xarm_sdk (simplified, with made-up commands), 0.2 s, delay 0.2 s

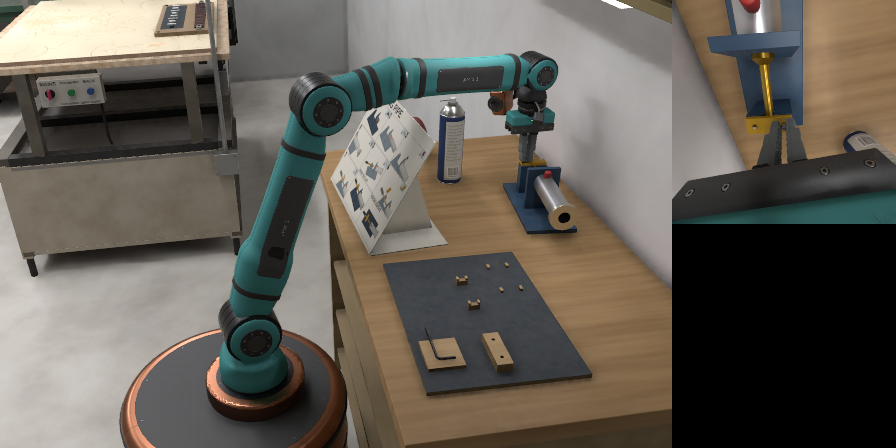R 810 136 114, 0 0 -100, -100 -3 0, 8. Base. Camera 94 -1432 863, 12 86 -49, 99 -15 -3
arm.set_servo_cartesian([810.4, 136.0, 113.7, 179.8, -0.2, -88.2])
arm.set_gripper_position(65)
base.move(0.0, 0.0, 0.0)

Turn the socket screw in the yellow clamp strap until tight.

arm.set_servo_cartesian([810.7, 135.6, 113.3, 180.0, 0.2, -141.4])
arm.set_gripper_position(0)
base.move(0.0, 0.1, 0.0)
